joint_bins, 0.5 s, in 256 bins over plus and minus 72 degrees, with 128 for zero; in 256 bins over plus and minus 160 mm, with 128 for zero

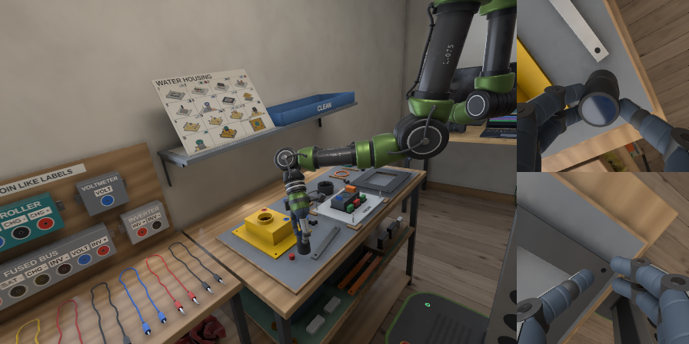R joints 42 -11 96 40 -81 94, 364 -378 106, 0 0 -100, -77 -64 0, 16, tips 0 -17 145, 12 16 147, -12 16 147. L joints 30 3 84 -36 -104 -67, 366 457 117, 0 0 -100, -83 56 0, 28, tips 0 21 144, 12 -24 146, -12 -23 146. Torso joints 827. Base. Camera -70 932 586, 74 -58 -35, -66 -74 -16

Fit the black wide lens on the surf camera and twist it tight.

128 128 128 128 128 128 34 128 128 128 128 128 128 128 128 128 92 129 132 128 123 127 26 128 126 126 128 130 127 128 130 127 128 128 128 128
